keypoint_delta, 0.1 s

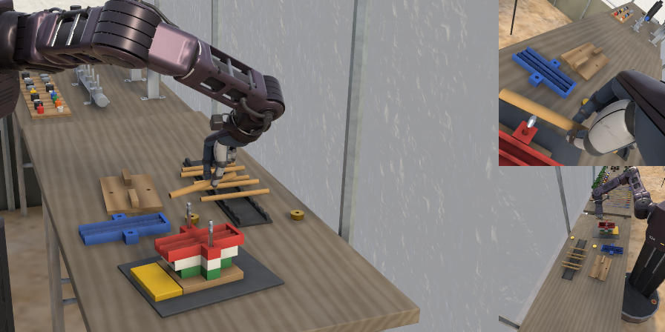R -57 508 1279, -17 98 -8, -49 -1 87, 1, tips 13 31 104, 14 50 105, 5 38 52, -9 36 47, -18 35 43. Base. Camera 676, 1 35 94, 100 -2 0

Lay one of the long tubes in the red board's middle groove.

R493515456500501504504501496t501512496i501489496m500500500r500500500l500500500 B500500500
